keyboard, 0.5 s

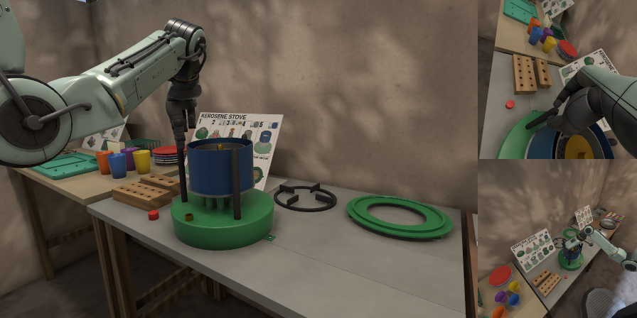R -160 128 701, 0 100 1, -28 -1 96, 9, tips 19 36 149, 21 76 150, 8 53 89, -14 48 80. Base. Camera 357, -1 25 97, 100 3 0

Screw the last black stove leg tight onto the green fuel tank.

> a1 x9 thumb 0 6 0 index 0 -6 0
